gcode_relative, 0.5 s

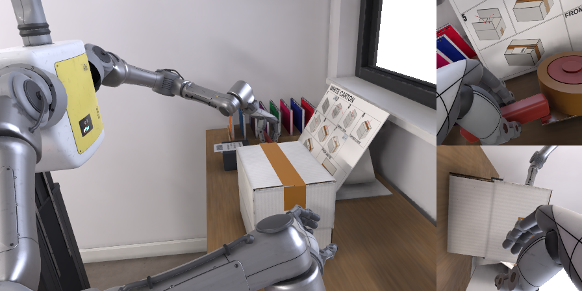R 626 -321 938, 77 48 -42, -43 88 21, 40, tips 14 23 134, 25 79 135, 6 79 136, -11 80 131. L 669 351 868, -4 -13 -99, -96 -25 7, 17, tips 16 -32 134, 24 -65 135, 6 -66 135, -11 -65 133. Base. Camera 429 -822 1365, 3 92 -38, 99 -7 -9

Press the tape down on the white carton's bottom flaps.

T2 G91 G1 X-5.8 Y3.4 Z-33.2 A4.3 B2.9 C-0.2 S1.6
T2 M100 (index) 0.3 -1.7 0.6
T2 M100 (middle) 0.5 -2.1 1.0
T2 M100 (ring) 0.2 -1.0 -0.2
